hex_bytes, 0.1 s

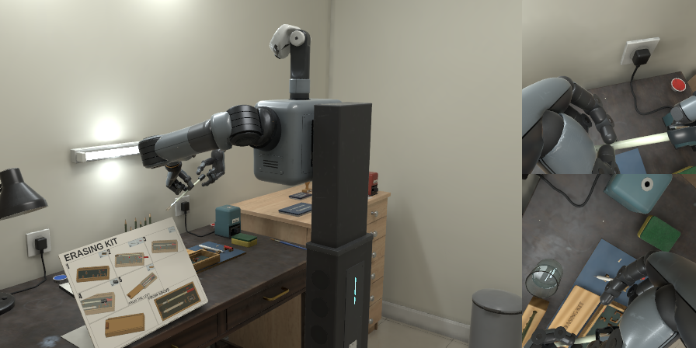R -236 409 2063, -58 46 -68, 43 87 23, 25, tips 17 18 123, 26 75 125, 6 44 75, -13 40 67. L -284 450 2006, 63 74 22, 71 -43 -56, 0, tips 16 -37 107, 24 -52 109, 6 -45 66, -13 -42 59. Base. Camera 696, 0 19 98, 100 0 0

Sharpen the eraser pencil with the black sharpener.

800800800800800800BBE800800800800800800800800800800800800800800800800800800FFF800800800800800800800800800800800800800800800
